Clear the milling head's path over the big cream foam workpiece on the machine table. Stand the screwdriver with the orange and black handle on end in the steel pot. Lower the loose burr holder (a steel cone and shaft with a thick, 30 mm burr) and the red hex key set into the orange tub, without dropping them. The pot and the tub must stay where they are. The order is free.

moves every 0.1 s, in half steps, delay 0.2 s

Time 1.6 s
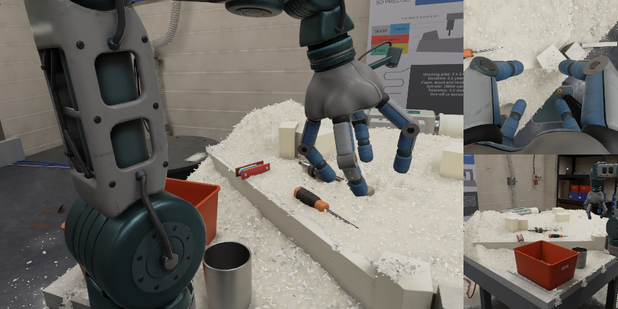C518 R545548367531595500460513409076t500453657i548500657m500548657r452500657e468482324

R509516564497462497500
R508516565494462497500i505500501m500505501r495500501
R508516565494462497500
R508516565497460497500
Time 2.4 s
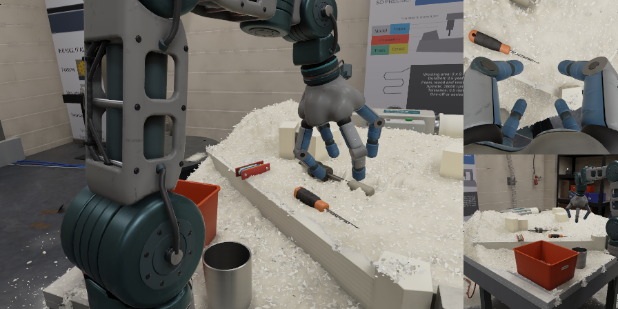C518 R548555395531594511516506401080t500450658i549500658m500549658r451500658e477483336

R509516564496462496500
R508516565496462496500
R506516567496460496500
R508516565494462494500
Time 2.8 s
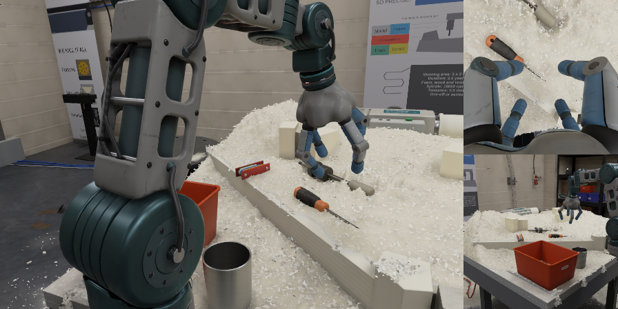C518 R549558409530594515542502409080t500450658i549500658m500549658r451500658e483486344

R509516564494462494500
R506516567496462493500
R508516565496462493500
R508516565496462493500
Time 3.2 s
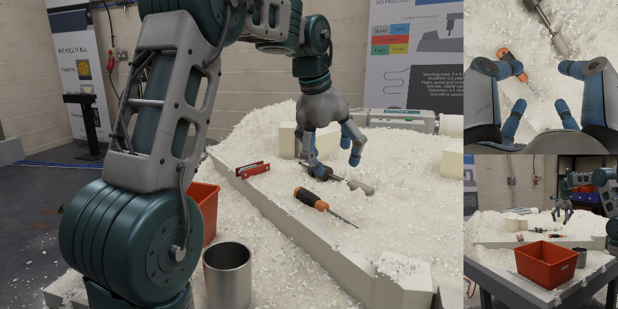C518 R550562423528594519566496425080t500450658i549500658m500549658r451500658e488490353

R508518565496462493500
R508516565497462491500
R508516565497462491500
R508516565497462491500
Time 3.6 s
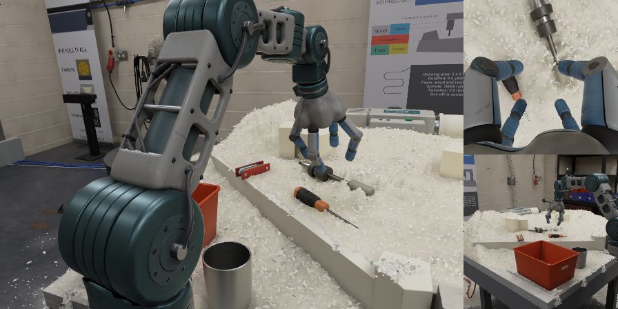C518 R552565436527594523583490446080t500450658i549500658m500549658r451500658e492497362

R508516562497464491500
R506512550499472493500
R504508535500480494500
R503504520500488494500
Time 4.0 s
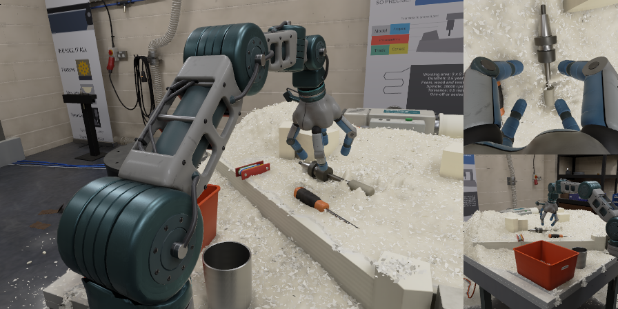C518 R553568449525593527594483470080t500450658i549500658m500549658r451500658e496507371

R501502510
hold
hold
hold
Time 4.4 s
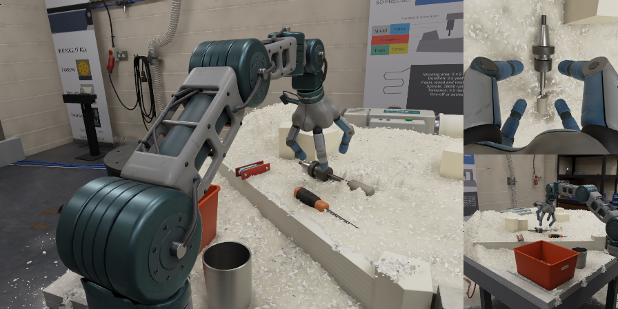C518 R554569453526592529595480477080t500450658i549500658m500549658r451500658e497512374

R510510502
R520526503501500499500
R524546510
R521556516
R515556519
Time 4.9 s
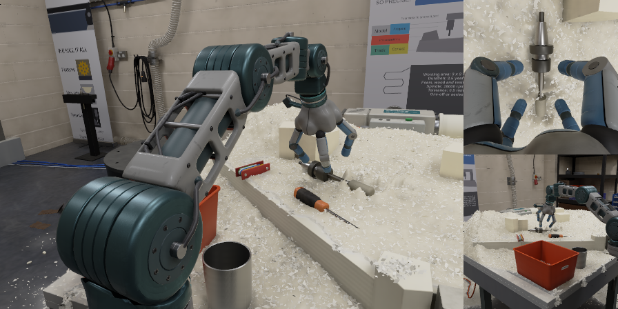C518 R556573454526592529595480477080t500450658i549500658m500549658r451500658e498513375

R514548514
R510534510
R507522507
R504512504
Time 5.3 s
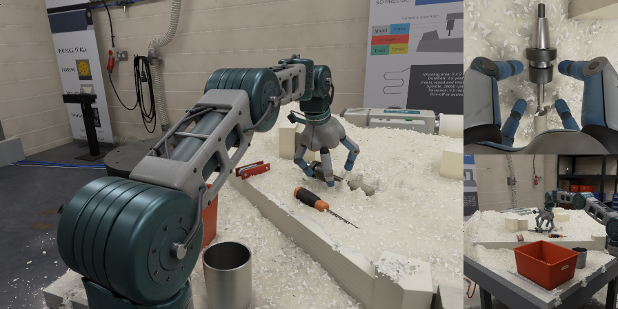C518 R559584457526592529595480477080t500450658i549500658m500549658r451500658e501522378

hold
hold
hold
R500502500t500513500i488500500m500488500r512500500
R501502501
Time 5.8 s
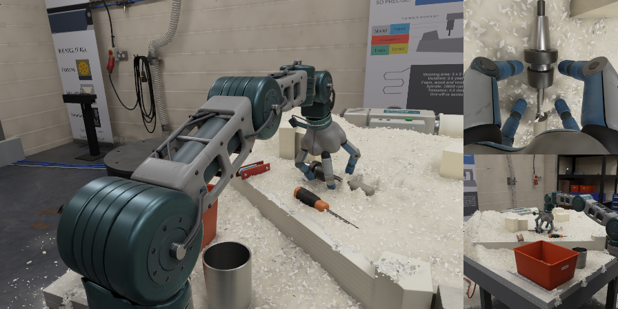C518 R560586458527592530595480477080t500450658i549500658m500549658r451500658e502525379

R500504503t500513500i488500500m500488500r512500500
R500504503t500501499i495500500m500487500r513500500
R501504501i500500499m500488500r512500500
R501506501m500487500r513500500
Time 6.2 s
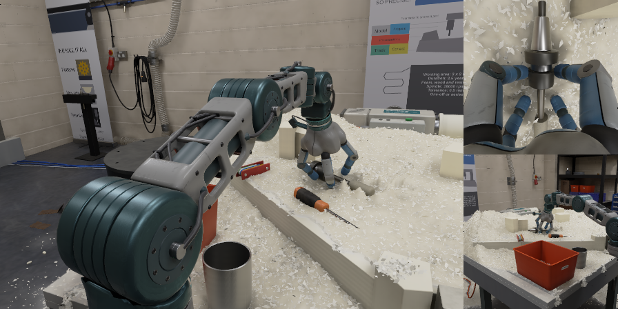C518 R560586458527592530595480476056t500462658i541500658m500537658r463500658e502526379

R501508501m500487500r513500500
Ri498500500m500493500r507500500
R499506501t500512496i479500493m500485491r515500491
R499508501t500525490i461500483m500471479r528500479
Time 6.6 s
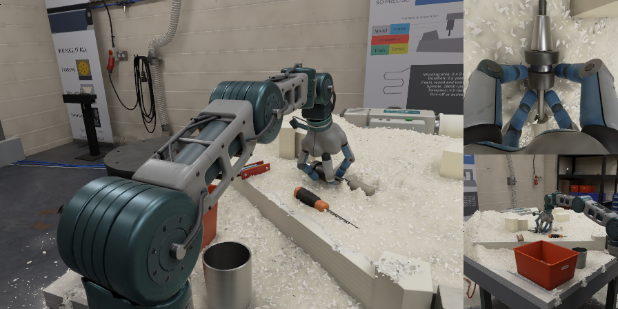C518 R561587458527592530595480476043t500460657i542500657m500522658r478500658e503527380

R499508501t500532485i451500473m500461469r537500470
R499508501i452500473m500464473r534500474
Ri452500473m500466474r528500480
Ri453500473
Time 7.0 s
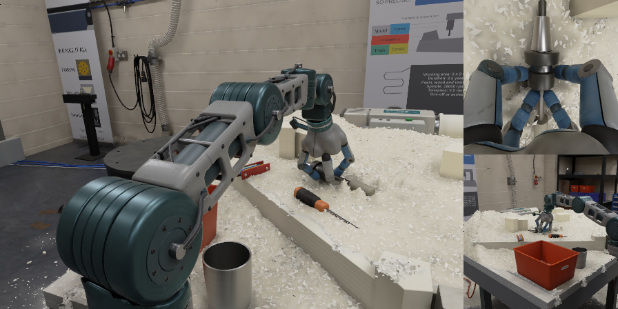C518 R561587459527591530595480476035t500464656i539500657m500518654r486500652e503527380

Rm501466474
hold
Rm501466474r527499481
Rm501466474
Ri453499473m501466475r527499482
Ri453499473m501466475r527499482
Ri453499473m502466475r526499483
Ri453499473m502466475r526499483
R497500497i453499473m502466475r526499483
R493488493i452499472m502466475r526499483
R487468487i452499472m502467475r526499483
R485448484i452499472m502467475r526499483
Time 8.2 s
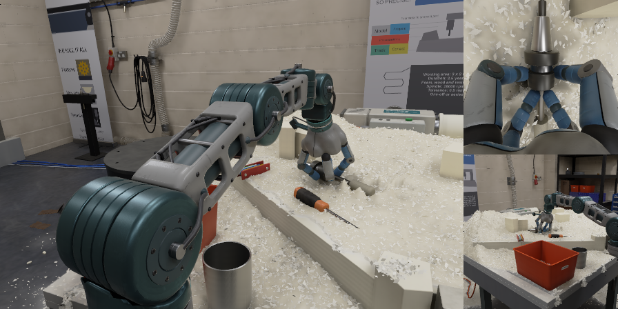C518 R561587459527592530595480476035t500464656i539500657m500518654r486500652e503527380

R482432481i453499472m503471479r527499482
R480428480i453499472m503471479r526498482
R483438483i453498472m503471479r526498482
R487456487t500530485i453498471m503471479r526498482
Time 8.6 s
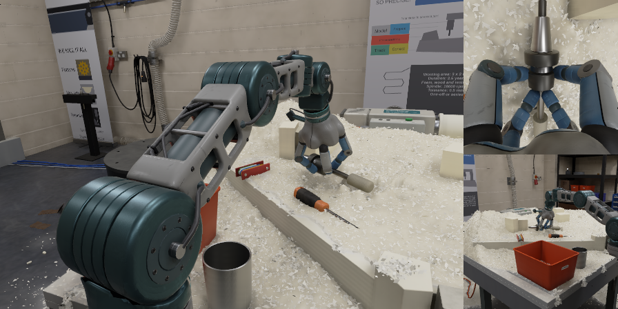C518 R558579456527592530595480477033t500464656i539500657m500515653r485500653e500518377

R496478493i453498471m503471479r526498482
Ri452498471m503472479r526498483
R499496499i452498471m503472480r525498483
Ri452498471m503472480r525498483
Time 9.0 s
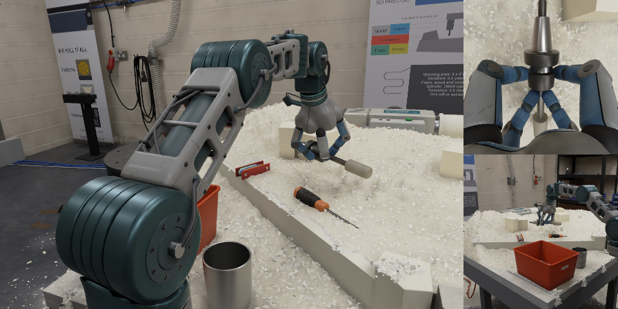C518 R556570453527592530595480477033t500464656i539500657m500515653r485500653e498512374

Ri452498470m503472480r525497483
Ri452498471m503472481r525497484
R497496497i452497471m503473481r525497484
R489494494497496500500i452497470m503473481r524497484e500492492
R473494490494490500500i452497470m504473481r524497484
R455492482490482498500t500531485i452497470m504473481r524497484
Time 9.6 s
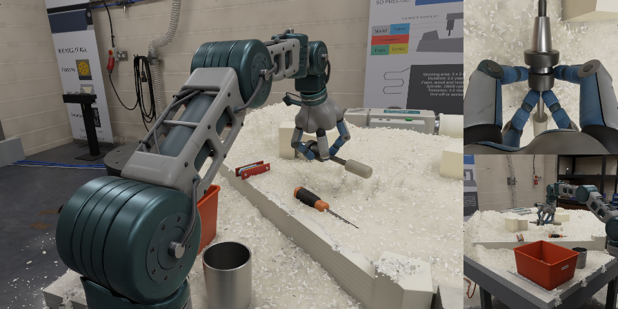C518 R556570453526592530595480477033t500464656i539500657m500515653r485500653e498512374

R437490478486476497500i452497470m504473482r524497485
R424488476483470497500i452497470m504473482r524497485
R420490472483468497500i452497470m504474482r523497485
R420492469482466498500i452497470m504474482r523496485
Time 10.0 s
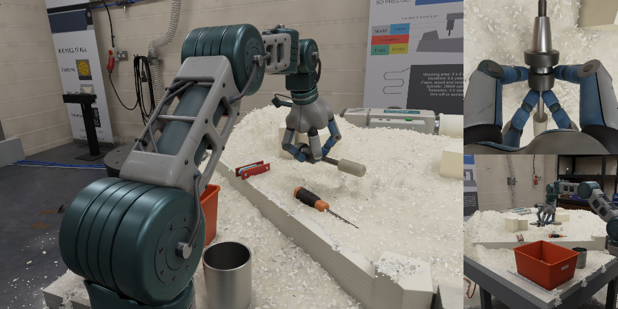C518 R547570450524593526597478489033t500464656i539500657m500515653r485500653e494506371

R417490469483466500500i452497469m504474482r523496485
R416490471482466501500i452497469m504474482r523496485
R417490469482466501500i452497470m504474483r523496486
R417492469483466503500i452496469m504475483r522496486
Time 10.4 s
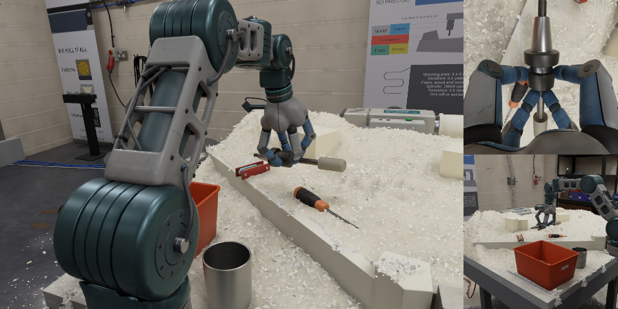C518 R530569444520596520596476516033t500464656i539500657m500515653r485500654e485498367

R416492471484466501500i452496469m504475483r522496486
R418492471483464503500i452496469m504475483r522496486
R417490472483464503500i452496469m504475484r522496487
R418490471484466504500t500531484i452496469m505476484r522495487
